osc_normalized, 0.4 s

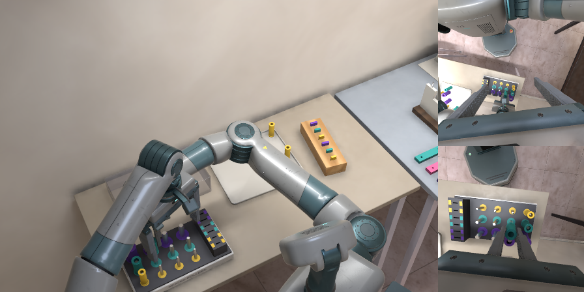R 582 58 148, 0 0 -100, 41 91 0, 29. L 369 135 488, 0 0 -100, 0 100 0, 128. Base. Camera -198 573 1550, 46 -49 -74, -76 -65 -4

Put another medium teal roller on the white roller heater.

[0.001, 0.003, -0.288, 0.000, 0.000, 0.000, 0.99, 0.000, 0.000, 0.000, 0.000, 0.000, 0.000, -1.00, 0.000, 0.000, 0.000]
